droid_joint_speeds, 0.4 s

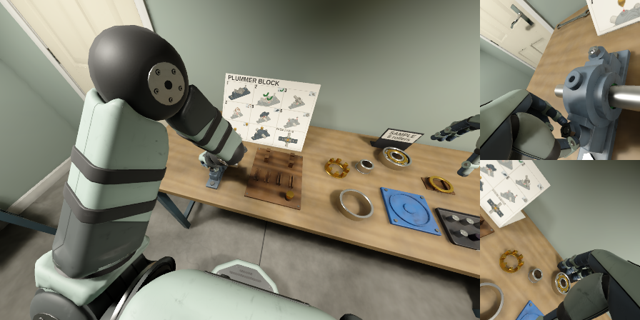R joints 169 58 47 103 80 -19 -52, 448 -358 343, 0 0 -100, 100 0 0, 81, tips 13 -10 103, 18 89 104, 3 90 105, -11 90 102. L joints 142 -7 21 122 44 -8 68, 454 209 87, -1 0 -100, -53 -85 0, 9, tips 13 -24 104, 13 -56 105, 5 -37 62, -8 -34 56. Torso joints 722. Base. Head 14 52. Camera 126 15 598, 60 15 -79, 25 -97 0

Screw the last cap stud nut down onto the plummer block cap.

[0.01, 0.01, 0.00, 0.01, 0.01, 0.00, 0.00, 0.00, 0.000, 0.000, 0.000, 0.000, 0.000, 0.000, 0.000, 0.000, 0.000, 0.000, 0.000, 0.000, 0.13, 0.14, -0.08, 0.28, -0.25, 0.55, -0.57, 1.00, 0.005, -0.045, -0.017, 0.008, 0.045, -0.017, 0.001, -0.002, -0.004, 0.000, 0.000, -0.005, 0.000, 0.000, 0.000, 0.000, 0.00, 0.00]
